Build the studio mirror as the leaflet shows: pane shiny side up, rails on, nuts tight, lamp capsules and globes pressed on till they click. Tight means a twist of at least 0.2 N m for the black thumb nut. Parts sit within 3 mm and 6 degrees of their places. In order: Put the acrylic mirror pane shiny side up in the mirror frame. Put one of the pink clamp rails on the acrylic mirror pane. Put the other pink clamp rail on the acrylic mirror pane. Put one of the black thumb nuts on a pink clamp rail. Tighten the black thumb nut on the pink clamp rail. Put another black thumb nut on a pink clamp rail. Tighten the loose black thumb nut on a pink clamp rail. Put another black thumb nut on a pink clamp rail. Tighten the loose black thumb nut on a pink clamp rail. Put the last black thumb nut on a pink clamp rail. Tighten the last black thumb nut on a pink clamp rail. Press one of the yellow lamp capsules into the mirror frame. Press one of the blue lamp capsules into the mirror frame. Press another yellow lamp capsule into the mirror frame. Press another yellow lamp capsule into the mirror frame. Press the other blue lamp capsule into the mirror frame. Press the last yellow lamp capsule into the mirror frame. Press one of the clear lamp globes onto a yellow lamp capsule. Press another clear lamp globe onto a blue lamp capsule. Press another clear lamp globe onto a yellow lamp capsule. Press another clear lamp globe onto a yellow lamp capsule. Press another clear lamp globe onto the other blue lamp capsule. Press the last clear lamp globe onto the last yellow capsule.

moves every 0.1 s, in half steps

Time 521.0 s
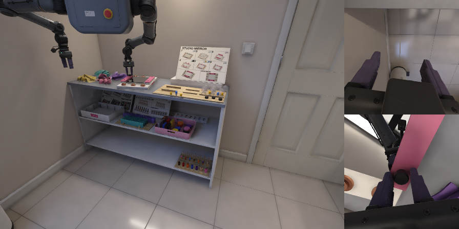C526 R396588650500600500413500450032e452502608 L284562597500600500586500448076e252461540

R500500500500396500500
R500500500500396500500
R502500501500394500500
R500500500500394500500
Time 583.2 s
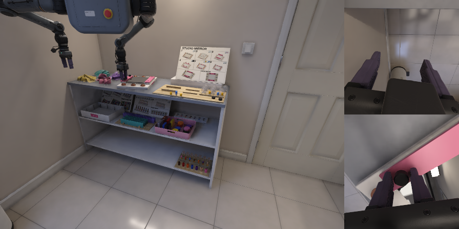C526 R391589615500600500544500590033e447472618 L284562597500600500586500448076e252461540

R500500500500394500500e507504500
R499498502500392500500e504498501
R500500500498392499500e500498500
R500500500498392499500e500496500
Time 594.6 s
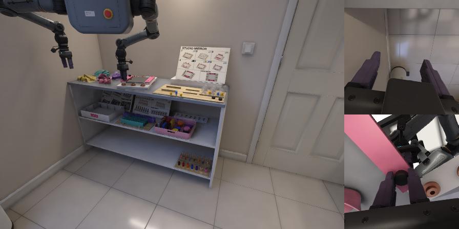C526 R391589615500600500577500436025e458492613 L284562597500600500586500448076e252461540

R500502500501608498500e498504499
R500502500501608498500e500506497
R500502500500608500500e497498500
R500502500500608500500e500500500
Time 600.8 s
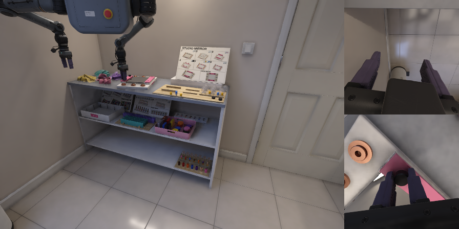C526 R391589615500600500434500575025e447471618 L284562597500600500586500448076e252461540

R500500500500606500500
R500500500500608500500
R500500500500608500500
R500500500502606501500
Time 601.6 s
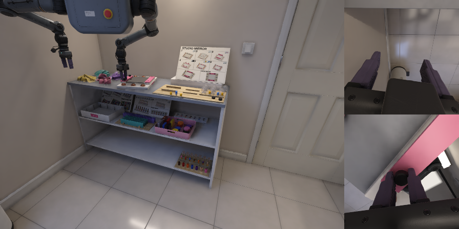C526 R391589615500600500573500569025e456488615 L284562597500600500586500448076e252461540

R500500500500606500500
R500500500500606500500e508526489
R500500500500608500500e503510495
R500500500500608500500e499498502
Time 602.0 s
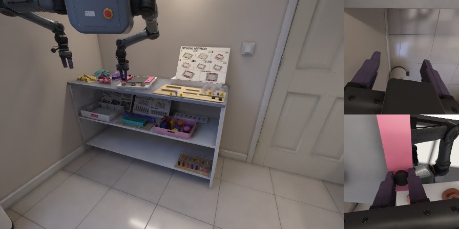C526 R391589615500600500600500494025e459493613 L284562597500600500586500448076e252461540

R500500500500608500500e499498502
R500500500501608498500e497498500
R500500500501608498500e498500499
R500500500500608500500e500500500
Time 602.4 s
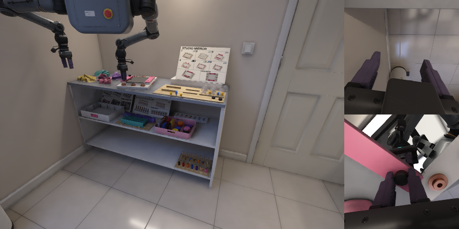C526 R391589615500600500564500423026e458492613 L284562597500600500586500448076e252461540

R500500500500608500500e500496503
R500500500500608500500e500500500
R500500500500612500500e501502498
R500500500500612500500e500506497
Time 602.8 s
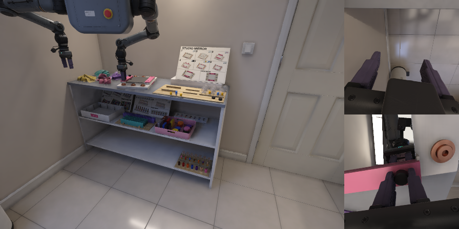C526 R390589616500600500478500403025e458492613 L284562597500600500586500448076e252461540

R501500498500608500500e500500500
R501500498500610500500e502498501
R501500498500604500500e499498502
R500500500500564500500
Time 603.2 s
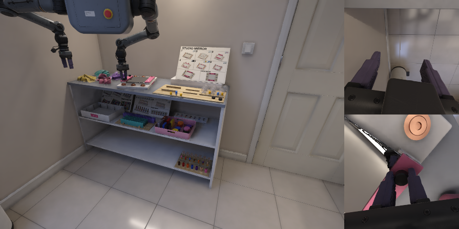C526 R391589615500600500417500444026e458492613 L284562597500600500586500448076e252461540

hold
R500500500500506500500
hold
hold
R500500500500502500513
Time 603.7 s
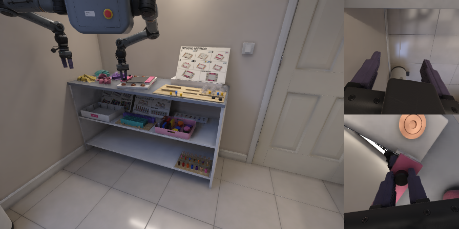C526 R391589615500600500415500447025e458492613 L284562597500600500586500448076e252461540

hold
hold
hold
hold
R500500500500500500500
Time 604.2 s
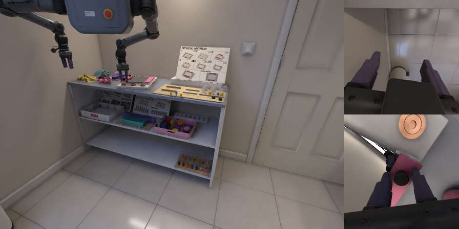C526 R391589615500600500415500448038e458493613 L284562597500600500586500448076e252461540

hold
hold
R503478500
R507458500500498500500e510464514
R529450501500492500500e528446520
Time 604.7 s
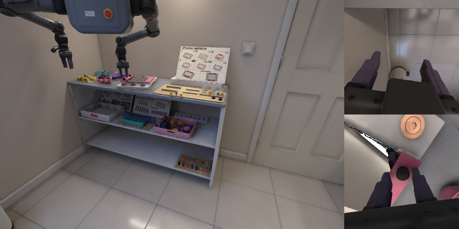C526 R392583615500600500416500446038e459489614 L284562597500600500586500448076e252461540

R556454497500486500500e547432521
R579472495500480500500e567440513
R592490494498476499500e582464499
R603498492498472499500e595480486
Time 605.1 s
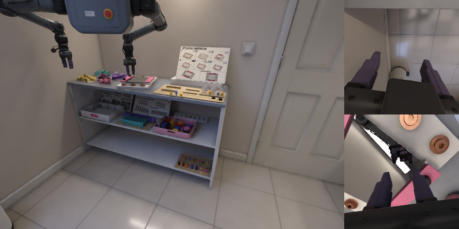C526 R410578614500600500425500433038e473478617 L284562597500600500586500448076e252461540

R609500494500470500500e601480478
R611500492500470500500e605482469
R608500488498472499500e604486460
R610500487498472499500e599486453
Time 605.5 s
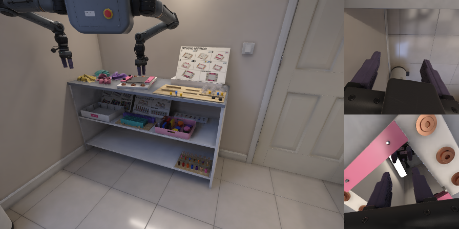C526 R434578613500600500442500418038e496474610 L284562597500600500586500448076e252461540

R609502484500470500500e597480446
R610502479500470500500e593478438
R608500475500470500500e588478430
R606500474500468500500e584480422
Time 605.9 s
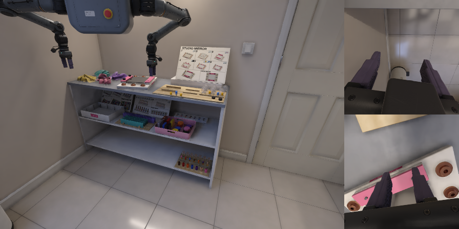C526 R459578608500600500463500407038e517469597 L284562597500600500586500448076e252461540

R607500470500468500500e578482413
R603500468500468500500e575490401
R602500462498468499500e570498390
R603500458498468499500e559492388
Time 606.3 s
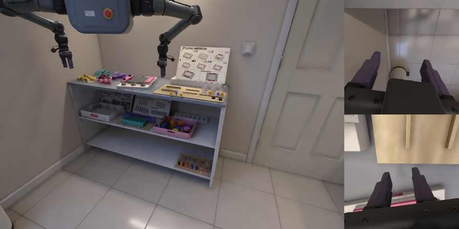C526 R482578601500600500486500401038e534467575 L284562597500600500586500448076e252461540

R603500455500468500500e547484389
R599500453500468500500e538488383
R597502449500468500500
R595502445500468500500
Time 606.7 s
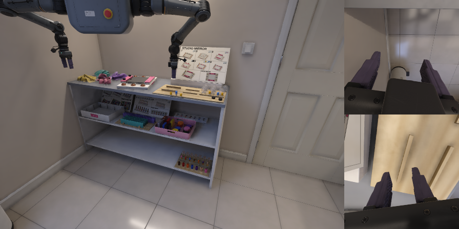C526 R504578590500600500510500401038e543464549 L284562597500600500586500448076e252461540

R594500443500468500500
R591500440500470500500
R589500436500470500500
R588500434500468500500e488488406
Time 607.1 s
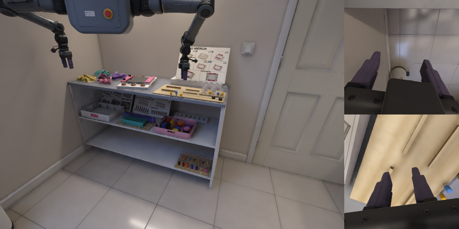C526 R524578576500600500533500406038e544460527 L284562597500600500586500448076e252461540

R586500431500468500500
R582500428501468498500
R582500425501470498500
R578500423500470500500
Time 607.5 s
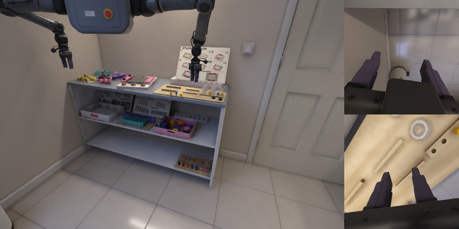C526 R543578561500600500554500416038e541456509 L284562597500600500586500448076e252461540

R575500421500470500500e482480453
R574500420500470500500e483482459
R572500419500472500500e484482464
R565500426500474500500
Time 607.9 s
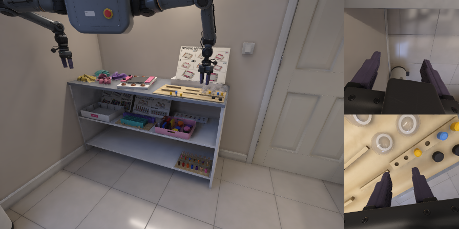C526 R557578545500600500570500428038e537452500 L284562597500600500586500448076e252461540

R553500435500478500500
R543500449500482500500
R535502461500486500500
R531506466500488500500
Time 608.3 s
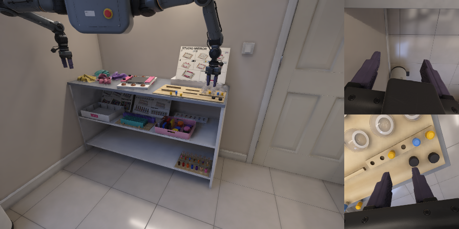C526 R567578533500600500579500439038e536449499 L284562597500600500586500448076e252461540

R529508466500488500500
R521512473501490498500e500508497
R514516483501494498500
hold
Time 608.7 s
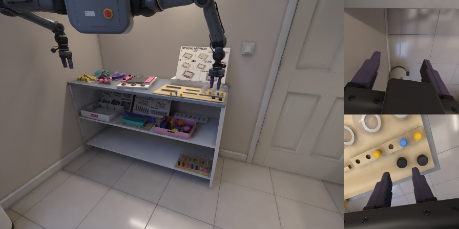C526 R572581527500600500584500445038e536451499 L284562597500600500586500448076e252461540

R503502500
hold
hold
R498524499
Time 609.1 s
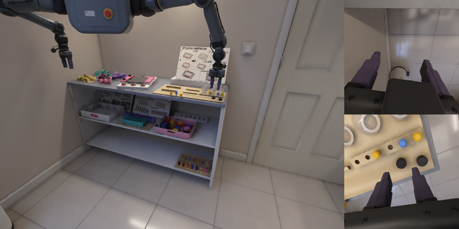C526 R573582527500600500583500445038e537451500 L285562597500600500586500448076e252461540

R498548499
R497566500
R502568501e513552531
R512544501500500497500e489562480
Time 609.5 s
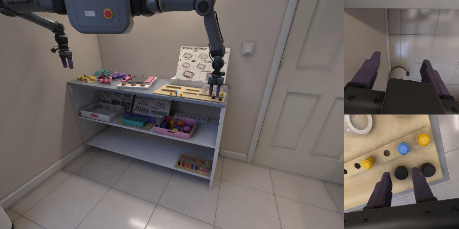C526 R573595527500600500584500445038e540459506 L284562598500600500586500448076e252461540

R503524500e468572438
R491518496499500502500e468564448
R491518499e478548472
R499508502e489526488
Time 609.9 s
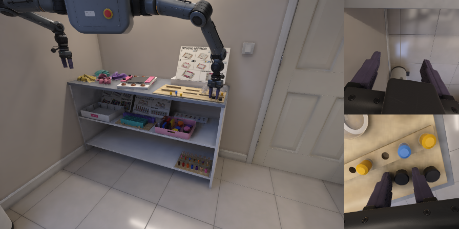C526 R572599527500600500583500445038e534473496 L284562597500600500586500448076e252461540

hold
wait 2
R500500500500500500462
hold
hold
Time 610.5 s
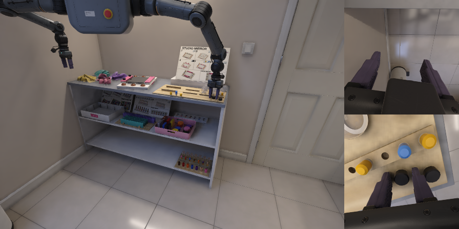C526 R572599527500600500584500445038e533474496 L284562597500600500586500448076e252461540

hold
hold
hold
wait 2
R500480500
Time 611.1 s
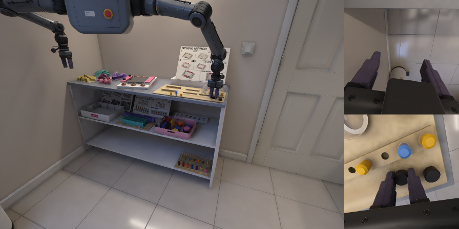C526 R572599527500600500584500445025e533474496 L284562597500600500586500448076e252461540

R500458500
R500438500
R497426505500498500500e490456473
R483428517500492500500e490460476
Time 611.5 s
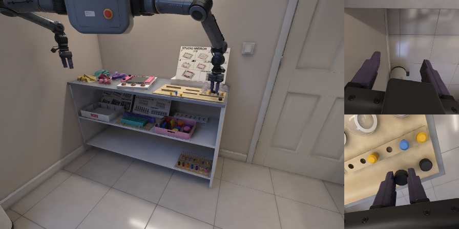C526 R572586527500600500584500445025e532465491 L285562597500600500586500448076e252461540

R465442532499484502500e493464485
R448466549499476502500e500480497
R437488561500470500500e506490509
R429498570502466501500e512498518
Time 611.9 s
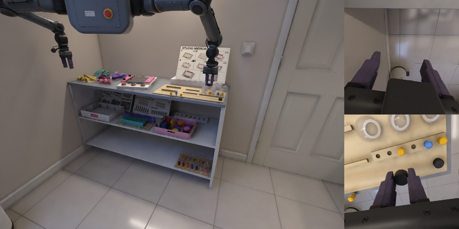C526 R564578535500600500590499457025e532460490 L285562597500600500586500448076e252461540

R424500574502464501500e516500526
R424498574500464500500e519506533
R423498575499464502500
R423500575500464503500
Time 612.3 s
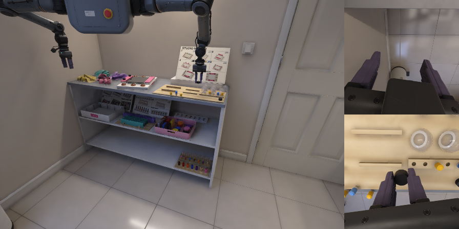C526 R547578551500600500599499483025e536461497 L284562597500600500586500448076e252461540

R424500574502464501500
R422500572500464500500e526512567
R424500574500462500500e527506587
R425498575500462500500e529492601
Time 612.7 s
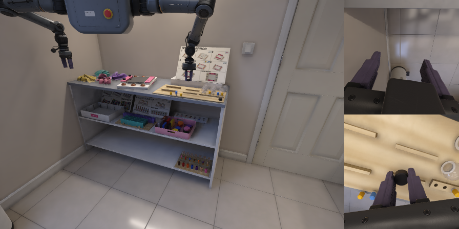C526 R527578569500600500599500515025e542462513 L284562597500600500586500448076e252461540

R424498574500464500500e521496613
R423500575500464500500
R421500574499464502500
R423498575500464500500
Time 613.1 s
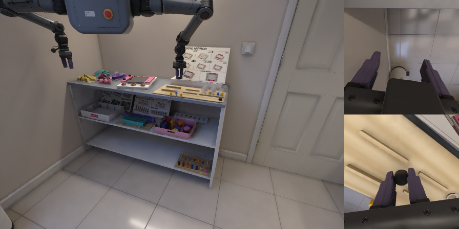C526 R510578586500600500591500542025e544463538 L284562597500600500586500448076e252462540

R425500575500464500500
R424500574502464501500
R424498574502464501500e470508609
R424498574500464500500
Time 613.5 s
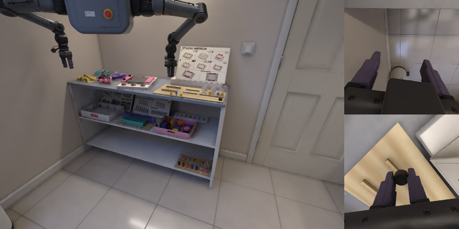C526 R493578602500600500576500565025e540466563 L284562597500600500586500448076e252461540

R424498576500464500500
R424500574500464500500
R425500572500464500500
R422498572500464500500
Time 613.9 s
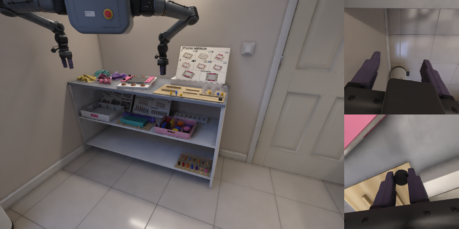C526 R476577618500600500555500584025e528468585 L284562597500600500586500448076e252461540

R424500574500462500500
R423500575500462500500
R425498572500466500500e421498571
R435498562502470501500
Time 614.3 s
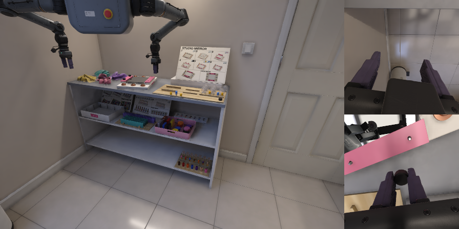C526 R461577632500600499532501595025e511468602 L284562597500600500586500448076e252461540

R449498552502474501500
R466500535500482500500
R477500523500490500500
R490500510
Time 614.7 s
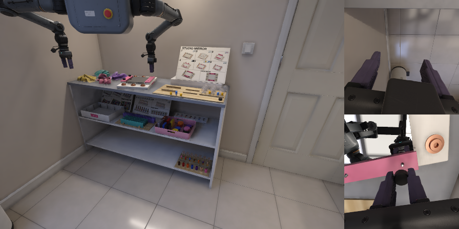C526 R450577643500600500515500599025e502468608 L284562597500600500586500448076e252461540

hold
hold
hold
hold
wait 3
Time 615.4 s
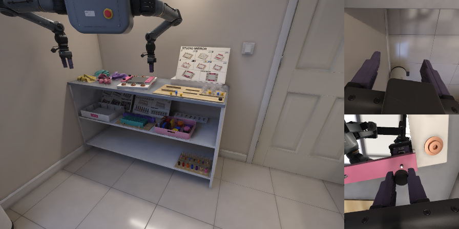C526 R450577643500600500515500599025e502468608 L284562597500600500586500448076e252461540

R500522500
R500542500
R498544499
R500534500501502498500
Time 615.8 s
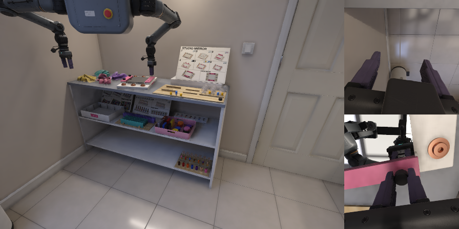C526 R450585643500600500515500599025e500472609 L284562597500600500586500448076e252461540

R500522500502516501500
R500512500502530501500
R502506501500536500500
R500506500500538500500
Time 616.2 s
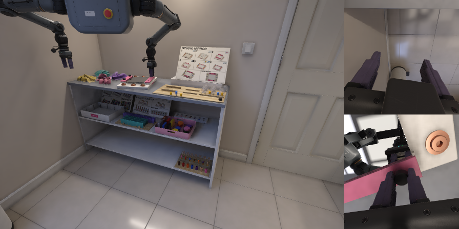C526 R450587643500600500537500593025e500476608 L285562598500600500586500448076e252461540

R500508500500538500500
R500508500500536500500
R497504500500522500500
R499502502500508500500
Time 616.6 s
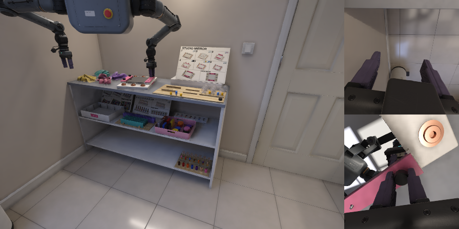C526 R450588643500600500555500583025e500478607 L285562597500600500586500448076e252461540

hold
hold
R497504500500546500500
R497504500500592500500
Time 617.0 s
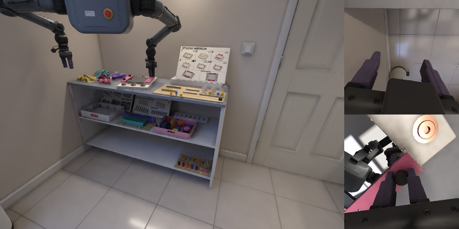C526 R450588643500600500567500575025e500479607 L285562597500600500586500448076e252461540

R499506502500606500500
R499506502502608501500e504522491
R499506502502610501500
R499506502500608500500
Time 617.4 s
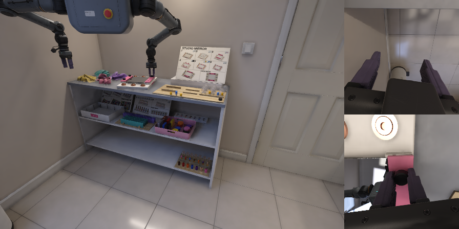C526 R450588643500600500600500493025e502484604 L285562597500600500586500448076e252461540

R499506502500608500500
R499506502502610501500
R500504500501610498500
R500504500500608500500
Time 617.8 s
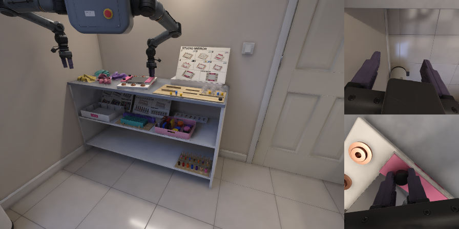C526 R450588643500600500570500429025e502489602 L284562597500600500586500448076e252461540

R500504500500608500500e501518491
R500504500500608500500
R500504500500610500500
R500504500500610500500
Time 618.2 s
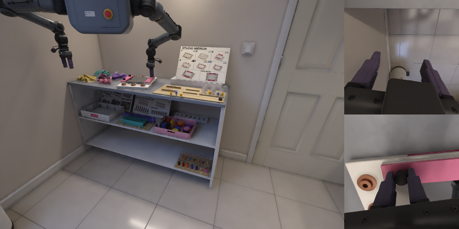C526 R450588643500600500495500400025e503493600 L284562597500600500586500448076e252461540

R500504500500610500500e498508496
R500504500500608500500e497500500
R500502500501608498500e499498502
R498502499501610498500e499500502
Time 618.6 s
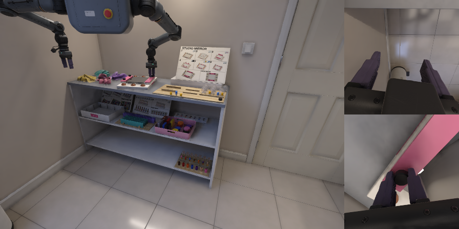C526 R450588643500600500417500444025e503494599 L285562597500600500586500448076e252461540

R498502499500610500500e499498502
R498502499500608500500e499500502
R498502499500608500500
R498502499500600500500
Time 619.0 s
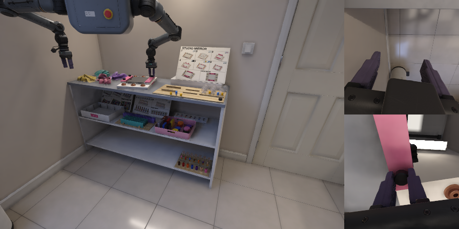C526 R450588643500600500403500523025e503495599 L285562597500600500586500448076e252462540

R498500499500562500500
R498500499500522500500
hold
hold
R498500499500498500510
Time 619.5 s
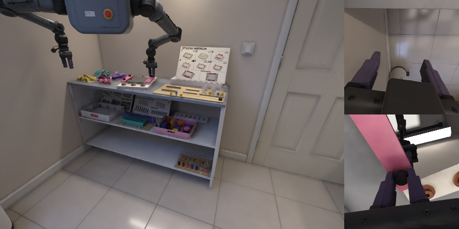C526 R450588643500600500409500541025e503497598 L285562598500600500586500448076e252461540

R498500499500498500508
hold
hold
R500500500500492500500
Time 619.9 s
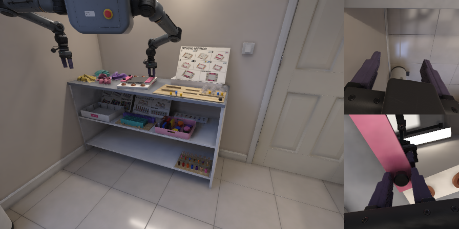C526 R450588643500600500408500539034e503497598 L284562597500600500586500448076e252461540

R500500500500454500500
R500500500500414500500e499480512
R502500501500396500500
R502500501500394500500
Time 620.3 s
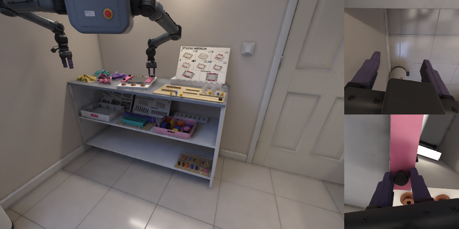C526 R450588643500600500403500477033e503493599 L284562597500600500586500448076e252461540

R501500498498392499500
R500500500500392500500
R499500502500392500500e498474513
R501500498500392500500
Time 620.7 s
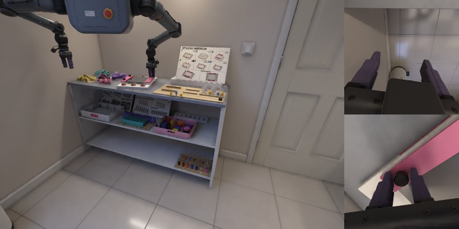C526 R450589643500600500442500418033e502489602 L285562597500600500586500448076e252461540

R499498502500392500500
R500500500500394500500
R500500500500394500500
R500500500500392500500e495474514
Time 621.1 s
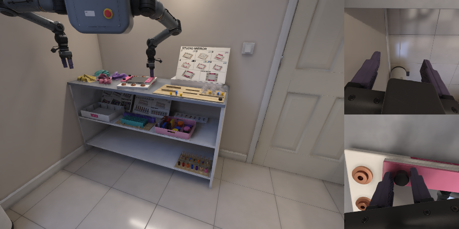C526 R450588643500600500530500405033e502485604 L284562597500600500586500448076e252461540

R500500500500392500500
R500498500500392500500
R500500500500392500500
R500500500500392500500e491474513
